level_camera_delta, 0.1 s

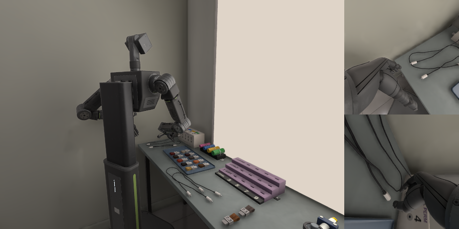R 6 523 1461, 57 82 3, -5 0 100, 15, tips 13 20 104, 13 59 105, 5 37 62, -8 34 56, -18 33 50. L -299 434 1410, 59 75 -29, 22 -50 -84, 81, tips 13 10 103, 18 -89 104, 3 -90 105, -11 -90 102, -24 -88 86. Base. Camera 574, 0 19 98, 100 2 0

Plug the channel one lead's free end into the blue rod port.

R500508500500497500500t500500500i499500500m500500500l501500500 L500500500500500500500 B500500500
